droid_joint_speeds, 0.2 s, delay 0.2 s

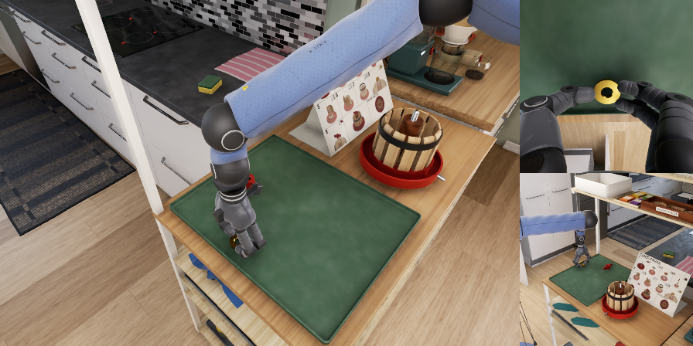R joints 88 7 -118 85 -62 -1 -20, 744 89 23, 0 0 -100, -99 -16 0, 32, tips 0 -29 159, 15 26 160, -15 26 161. Torso joints 903. Base. Camera 296 295 736, 61 -38 -69, -53 -85 -1

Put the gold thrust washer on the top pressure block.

[0.15, 0.40, 0.01, 0.34, -0.05, 0.00, -0.10, 0.89, 0.000, 0.000, 0.000, 0.000, 0.000, 0.000, 0.000, 0.000, 0.000, -0.001, 0.000, 0.000, 0.00]
